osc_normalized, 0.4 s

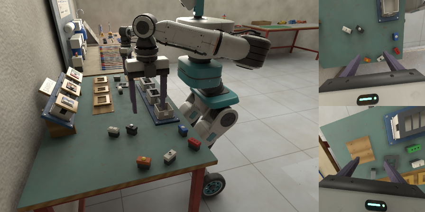R 414 -320 75, 0 0 -100, 40 92 0, 96. L 428 421 187, 0 0 -100, -100 -3 0, 88. Base. Camera 543 981 508, -23 -84 -49, -96 26 -1

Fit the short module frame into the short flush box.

[0.004, 0.006, -0.001, 0.000, 0.000, 0.000, -0.50, -0.005, 0.010, 0.001, 0.000, 0.000, 0.000, -0.37, 0.000, 0.000, 0.236]
